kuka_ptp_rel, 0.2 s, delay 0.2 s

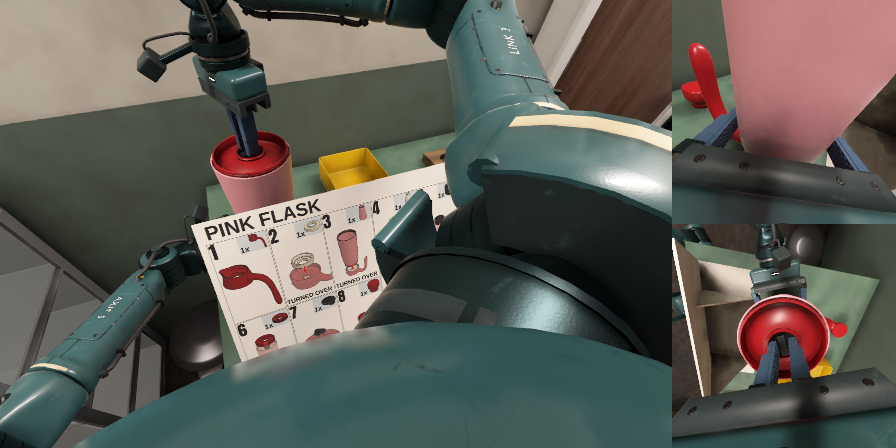R joints 116 58 -104 104 -75 95 -36, 438 -285 286, 0 -1 -100, 99 -15 0, 15. L joints 57 -14 -86 37 -29 45 -104, 437 -286 83, -18 -96 -22, -98 19 0, 107. Torso joints 416. Base. Head -51 48. Camera 78 -61 542, 42 -52 -75, -78 -62 0

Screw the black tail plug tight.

R: PTP_REL {A1 0.02, A2 0.07, A3 -0.01, A4 0.06, A5 0.00, A6 0.02, A7 -0.01}
R: GRIP(15.2)
L: PTP_REL {A1 0.00, A2 -0.03, A3 0.00, A4 -0.05, A5 0.00, A6 0.03, A7 -0.01}
L: GRIP(96.6)
